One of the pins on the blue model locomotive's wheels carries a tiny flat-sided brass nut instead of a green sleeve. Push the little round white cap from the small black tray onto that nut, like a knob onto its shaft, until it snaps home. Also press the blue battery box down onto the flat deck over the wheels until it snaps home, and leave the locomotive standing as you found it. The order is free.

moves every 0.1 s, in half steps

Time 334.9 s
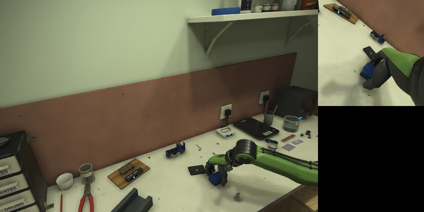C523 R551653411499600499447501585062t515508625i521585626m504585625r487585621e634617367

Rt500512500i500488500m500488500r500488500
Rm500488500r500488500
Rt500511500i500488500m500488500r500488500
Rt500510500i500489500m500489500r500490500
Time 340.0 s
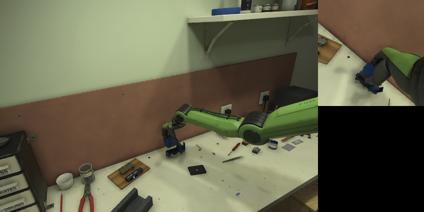C523 R504637458502600500444501583033t515522625i521570626m504569626r487568622e574581391

R506484502495510503500
R506486502497508501500
hold
hold
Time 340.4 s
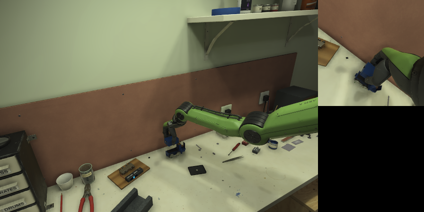C523 R505635458501600498448502585033t515522625i521570626m504569626r487568622e575582392

hold
R500504500
R500516500e500516500
R500532500e500534500
R500540500e500544500
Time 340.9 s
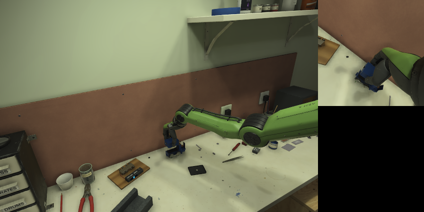C523 R505638458501600498448502585033t515522625i521570626m504569626r487568622e575585392

R498534499e500536500
R498520499e500522500
hold
hold
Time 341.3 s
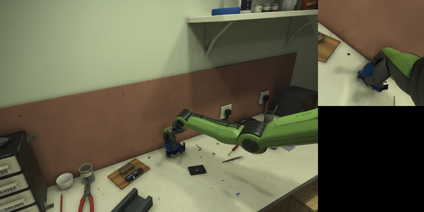C523 R504643458501600498448502585033t515522625i521570626m504569626r487568622e574590392

hold
hold
R500506500500500500500t502539485i500477492m500488496r501493498
R500512500t503541484i499475492
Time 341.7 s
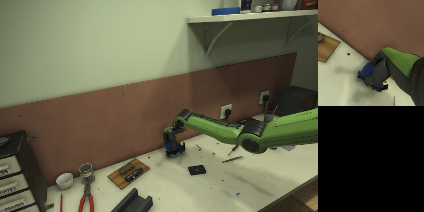C523 R504643458501600498448502585033t515522625i521570626m504569626r487568622e574590392

R500512500t503541483m501487496
R500508500
R501504498
hold
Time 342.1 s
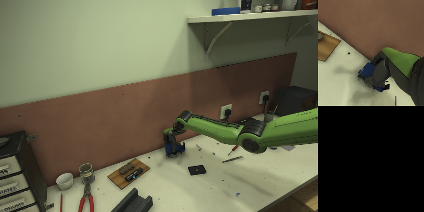C523 R504645458500600498448502585033t515522625i520570626m504569626r487568622e574590392

hold
hold
hold
hold
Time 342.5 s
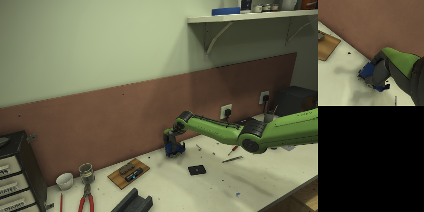C523 R505645458500600498448502585033t515522625i520570626m504569626r487568622e574590392

hold
hold
R500502500499504502500
R502502501497506503500
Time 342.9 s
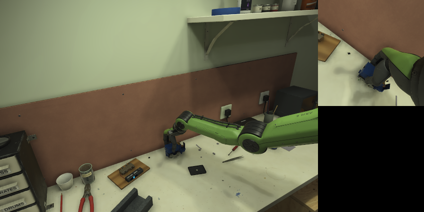C523 R504645458499600498449501586033t515522625i520570626m504569626r487568622e574590392

R504502501497508503500
R504502501497508503500
R501502498500500500500
R499502497501494496500
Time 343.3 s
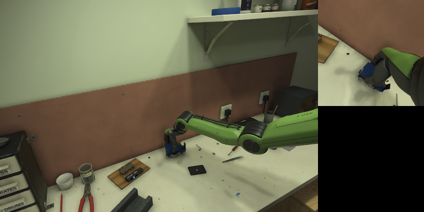C523 R505645458498600497451502587033t515522625i520570626m504569626r487568622e575591392

R497504497504490495500
R497504497504490495500
R499504497500498500500
R502504501497508503500
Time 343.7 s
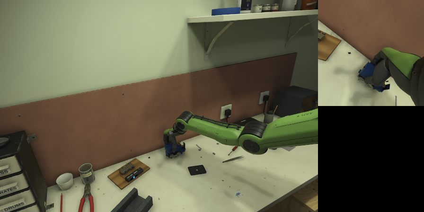C523 R505645458500600498448501586033t515522625i520570626m504569626r487568622e575590391

R502504501497506501500
R500504500501500498500
R498504499501498498500
hold
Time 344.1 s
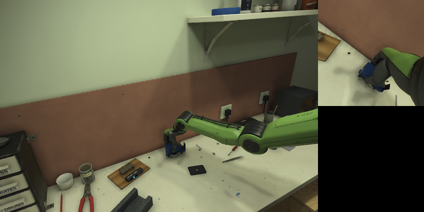C523 R505645458500600498449501586033t515522625i520570626m504569626r487568622e575590391

hold
R500506500
R500514500e500508500
R500524500e500518500
R500532500e500524500
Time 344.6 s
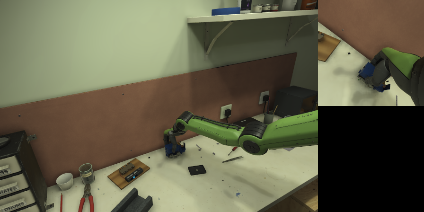C523 R504646458499600499449500586033t515521624i520570626m504569625r487567621e575592392

R502534501e501518498
Rt505542482i500475491m500487495r501495499
hold
hold
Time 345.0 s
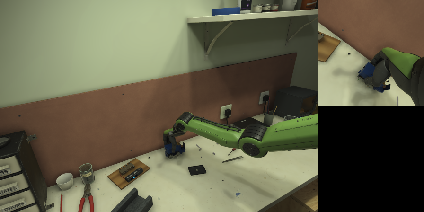C523 R504646458498600499449500586033t516520624i521569625m504568625r488566621e574594392

hold
R504530499
R504520499e501492496
R504504499e503476497
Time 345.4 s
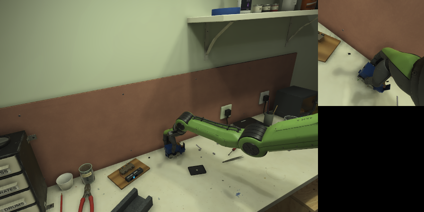C523 R504646458499600499449500586033t516520624i521569625m504568625r488566621e574593392

R504492499e503468499
R503486499e501474498
R501486498500500500500e500486500
hold
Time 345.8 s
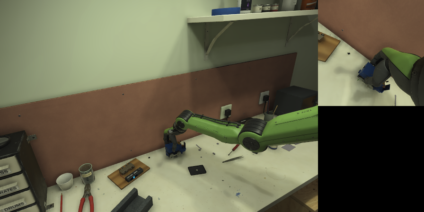C523 R505644458500600498449502586033t516520624i521569625m504568625r488566621e575588391

hold
hold
hold
hold
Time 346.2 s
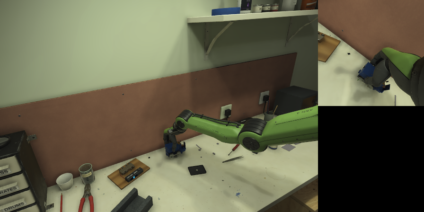C523 R505644458500600498449502586033t516520624i521569625m504568625r488566621e574588391

R506500502499502502500
R510502503499506502500
R512506502499508504500
R510506501
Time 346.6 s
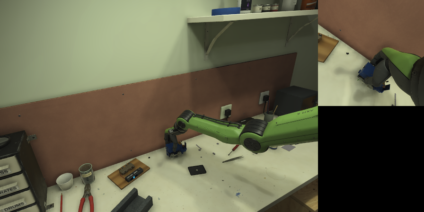C523 R506645458498600497452501588033t516520624i521569625m504568625r488566621e576589391

R508506500499504502500
R504502501
R506502502
R508502502501500498500
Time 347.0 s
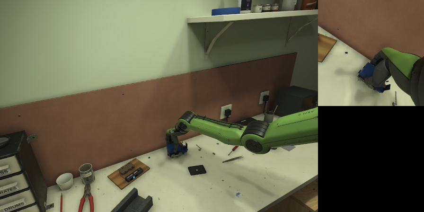C523 R507646458497600497454501589033t516520624i521569625m504568625r488566621e577590391

hold
R502502501500500500500
hold
hold
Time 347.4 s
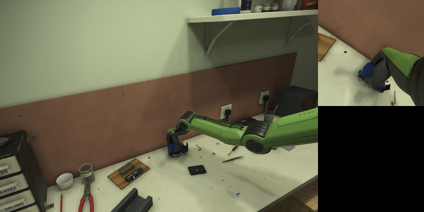C523 R508646459498600498454501589033t516520624i521569625m504568625r488566621e577591391

Rt501523494i500487497m500494498r500497499
Rt499500500i500499500m500499500r500499500
Rt500499500i500501500m500501500r500502500
Rt500498500i500503500m500503500r500503500
Rt500498500i500504500m500504500r500505500
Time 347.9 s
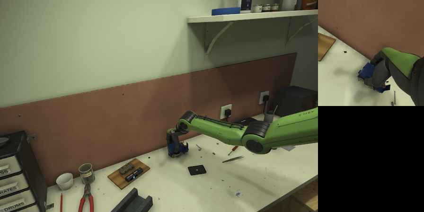C523 R508646459498600498454501589038t516517624i521571626m504569625r488568621e578591391

Rt500495500i500508500m500508500r500510500
Rt499493500i500510500m500511500r500513500
Rt499495500i500507500
Rt499499500
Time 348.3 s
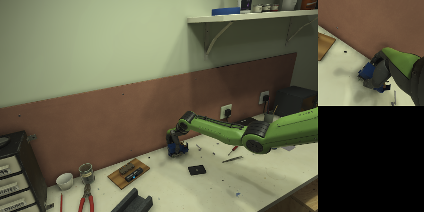C523 R508646459498600498454501589054t515511624i521580626m504580625r488580621e577591391

hold
Rt500501500
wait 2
R500484500
R500468500
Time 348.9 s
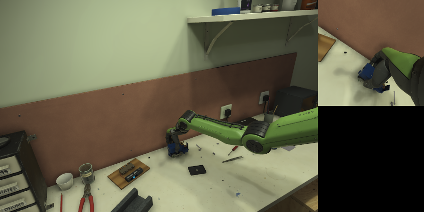C523 R508644459498600498454501589054t515512624i521581626m504581625r488582621e578591391

R500462500500502500500
R501462498
R501462498501500498500
R500464500
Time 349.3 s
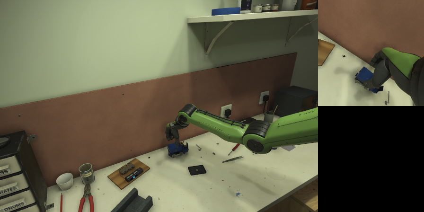C523 R508636459499600498454501589054t515512624i521581626m504581625r488582621e578591392

R500478500
hold
R500500500
hold
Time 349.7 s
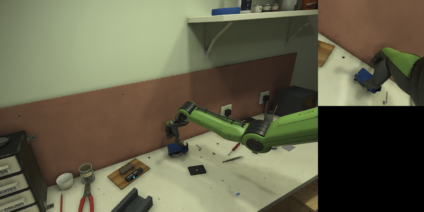C523 R508634459499600498454501589054t515512624i521581626m504581625r488582621e578590392

hold
Rt500498501i499504501m500495499r500499500
Rt500490501i498512501m501482489r500485495
Rt500482500i496519499m501469472r501464477
Rt500480498i495519497m502470458r502461458
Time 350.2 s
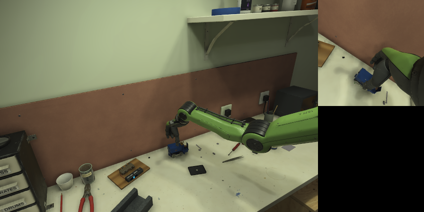C523 R508634459499600498454501589060t515502625i519593627m506562613r487564614e578590392

Rt500485497i498513497m500483465r503475455
Ri498507498m501493478
Rt500497499i498502499m501498491
Rr500500495
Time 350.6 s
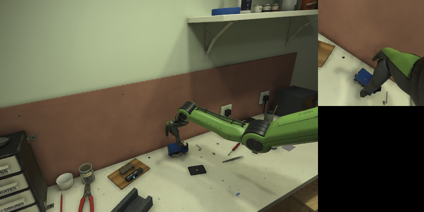C523 R508634459499600498454501589072t515488623i516606624m506544576r490539570e578590392

Ri499500500r500501496
Rm500500499
hold
hold
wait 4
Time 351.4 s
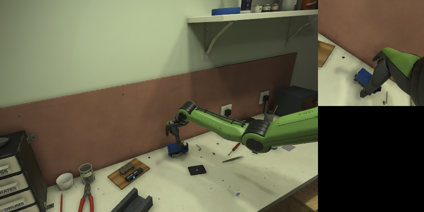C523 R508634459499600498454501589072t515487623i515606624m506544574r490540566e578590392

R504494495503500503500t500511502i499489502
R509488490506502506500t500516501i499482498
R515482486511502512500t500516497i500484496
R516478482515502519500t500512492i500487488
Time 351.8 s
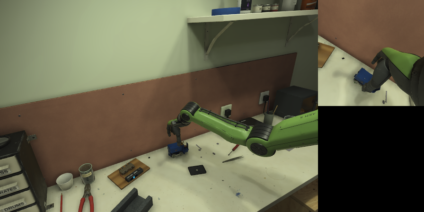C523 R509632457494600503455495589049t515502624i515588623m506544574r490540566e583595391

R517478478517502526500t501512484i501488485
R517478478515502532500t501510486i501489488
R519478479515502534500t501512490i502490494
R522478477514500536500t501511496i501491499
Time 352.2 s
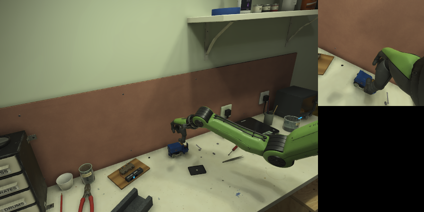C523 R512627454473595515460475588028t516516608i516574608m506544574r490540566e598604388

R526476477512498535500t501510499i501489500
R530474476510496535500t501509500i501495500
R537470476510494535500t501507500i501496500
R545466476510490535500t500503500i500499500
